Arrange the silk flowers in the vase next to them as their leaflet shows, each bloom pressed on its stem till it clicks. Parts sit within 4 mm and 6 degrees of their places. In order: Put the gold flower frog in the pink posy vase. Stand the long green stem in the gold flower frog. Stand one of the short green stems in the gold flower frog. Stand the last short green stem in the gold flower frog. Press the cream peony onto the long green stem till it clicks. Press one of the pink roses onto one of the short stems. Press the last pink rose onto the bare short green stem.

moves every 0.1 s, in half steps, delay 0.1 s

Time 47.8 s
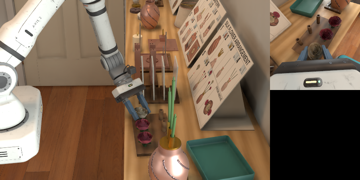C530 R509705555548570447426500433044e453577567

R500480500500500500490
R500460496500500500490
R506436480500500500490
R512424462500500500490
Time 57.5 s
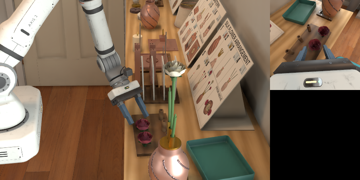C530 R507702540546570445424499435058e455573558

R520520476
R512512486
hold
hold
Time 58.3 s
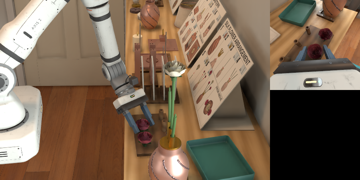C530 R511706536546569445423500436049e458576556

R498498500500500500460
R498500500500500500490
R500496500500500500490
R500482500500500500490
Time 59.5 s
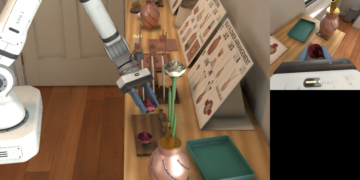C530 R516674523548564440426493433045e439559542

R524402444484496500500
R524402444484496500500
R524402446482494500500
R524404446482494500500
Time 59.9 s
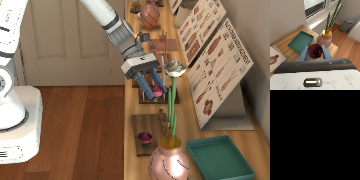C530 R521654511550557435429485432045e429553534

R524404446484496500500
R524404444486496500500
R522406446486496500500
R520426450490496498500
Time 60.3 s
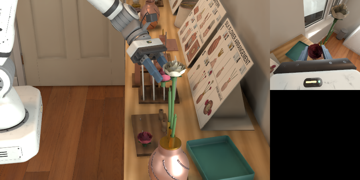C530 R526634500552550431431477431045e420550530

R518450456494498498500
R512484468
R504510480498500500500
R500516492
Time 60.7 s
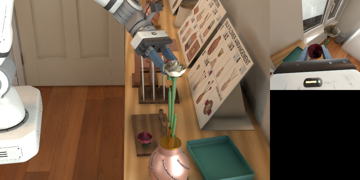C530 R528630493553548430432476431045e419550528

R500508498
hold
hold
hold
R500502500
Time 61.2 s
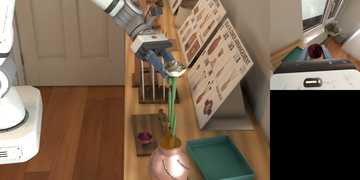C530 R528631493553548430432475431045e420550528

R500504498
R500504496
R500506496
R500508496
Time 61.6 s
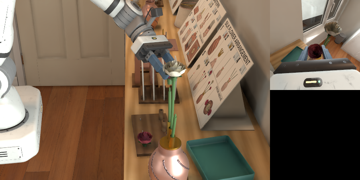C530 R528631492553548430432475431045e420550528

R500510496
R500512494
R500512496
R500512496
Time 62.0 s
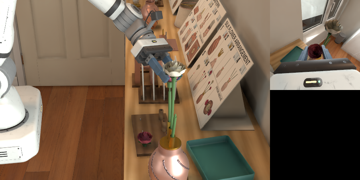C530 R529634491553548430432475431045e422551528

R500510496
R500510496
R500510496
R500512496
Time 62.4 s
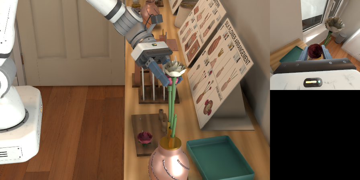C530 R528635491553548430432476431045e423551528

R502516494
R502520492
R502522490
R502502498500500500500
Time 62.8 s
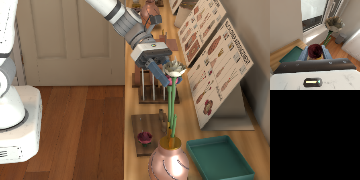C530 R528636491554547430432476431045e423551528

R502502498502500502500
hold
hold
hold
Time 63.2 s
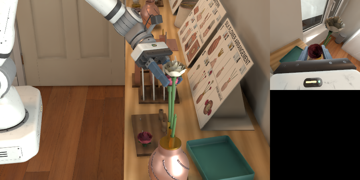C530 R529636491554548430432476431045e423551527

hold
R500500500
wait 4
R500500500500500500513
hold
hold
hold
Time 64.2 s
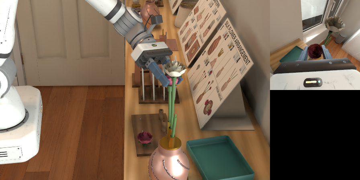C530 R529636491554548430432476431055e423551528

hold
hold
R494496506
R484488518
R472480534
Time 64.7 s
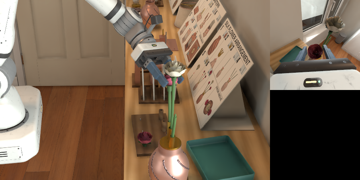C530 R528635491554548430432476431058e421551528

R462478548
R460498554502502502500
R462540554506506500500
R468578552510510500500
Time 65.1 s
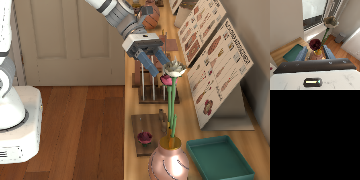C530 R520633501553549430431476431058e416549530

R472598548514512500500
R474604544516512500500
R474606540518514498500
R476608540518514498500
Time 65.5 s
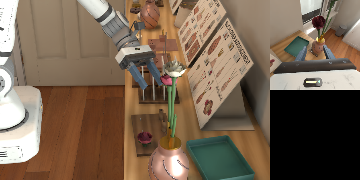C530 R514653511547555431426483435058e427553535

R478610538520514500500
R480608538520514500500
R480608538518514498500
R480606538516514498500
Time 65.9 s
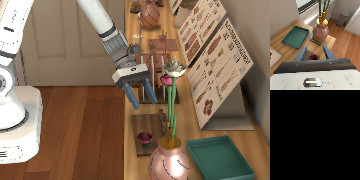C530 R510676519541563434419492442058e442560543

R480598536514512500500
R484582530512508500500
R488560522510506500500
R492536514
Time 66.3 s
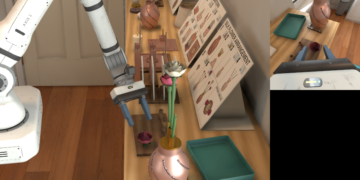C530 R506695526537568437415498448058e452569550

R496516506
hold
hold
hold
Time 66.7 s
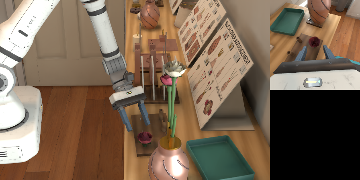C530 R506698527536569438414499449058e454570551

hold
R510510488
R518520474
R524528464
R522528464502500498500
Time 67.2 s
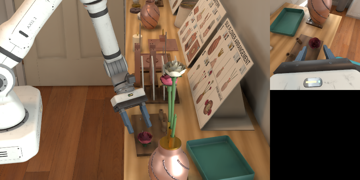C530 R508701523536569438414499449058e458573549

R520524468
R516520474
R510512486
hold
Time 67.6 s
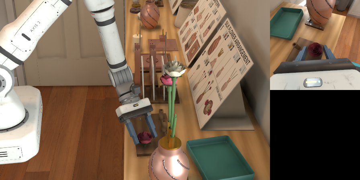C530 R512706517537570438414500449058e463576546

hold
hold
R500498500498500500460
R500496500498500500460
R500496500500500500460
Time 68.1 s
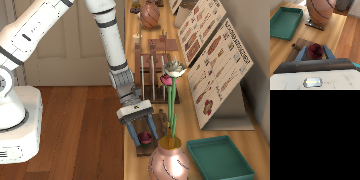C530 R512706517537569438414499449058e463576546

R498498498500500500460
R498500498500500500490
R500498500500500500490
R500482500500500500490
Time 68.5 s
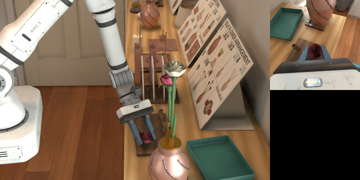C530 R512705517537569438414500449038e462576546

R500462496500500500490
R494442484502498500490
R490430466506498498490
R484424450516496496490
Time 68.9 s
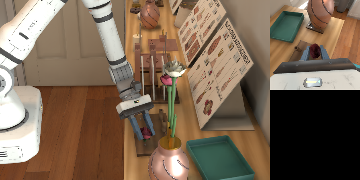C530 R512697515537570439415500448034e454567541

R482424438524492494490
R482424432528490492500
R482426430528488490500
R484426432524486490500
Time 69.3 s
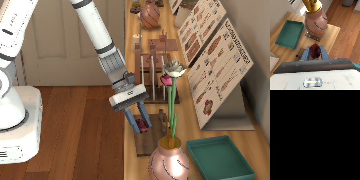C530 R508681502544577454418514445033e432554526

R486424430522482490500
R490424428518480490500
R492424426514478488500
R496424426510476488500
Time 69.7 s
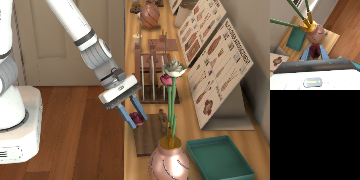C530 R505666488555579472427528437033e412549520

R502424426508474486500
R516428428504470486500
R532430434502468488500
R542436442498466492500
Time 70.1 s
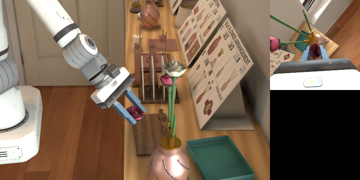C530 R507650473566574489444538426033e407548518

R546440450496464494500
R550444456496464494500
R552446460494464494500
R556450462492464494500
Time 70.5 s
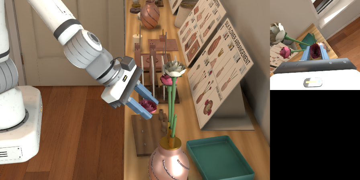C530 R516638462570572505467538414033e414550510

R558452464492466494500
R558464468494474496500
R550478476494484498500
R530498492
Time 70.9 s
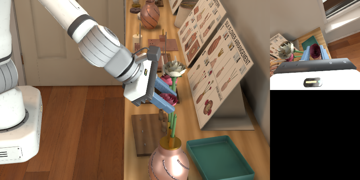C530 R528630455569570516487534407033e423554502

R512514502
R502514506500500498490
R500508502500500500490
R498502500500500500490
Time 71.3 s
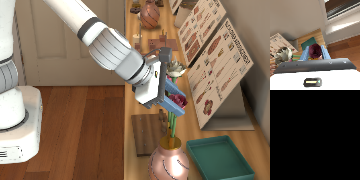C530 R531631455570570516489533406041e424555501

R498500500500500500490
R500500500502500500490
R500500500502500500490
R500500500500500500490
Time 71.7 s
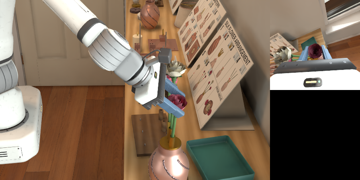C530 R531632455570570517489533406044e424555501

hold
hold
hold
R502502502
R502504506
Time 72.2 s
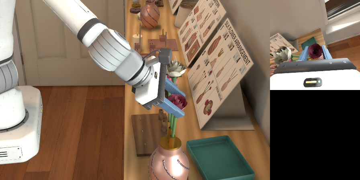C530 R531632455570570517489533406045e424555501

R502504506
R502504506
R502506506
R500510504
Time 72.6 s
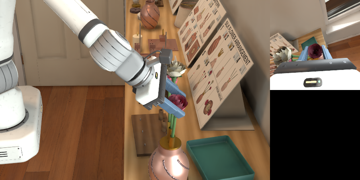C530 R531633456570570517489533406045e424555501

R500512504
R500512502
R500510504
R500510504
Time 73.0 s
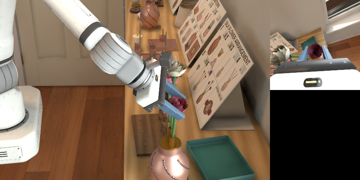C530 R531635457570570517489533406045e425555501

R500510504
R500510504
R500512504
R500514504
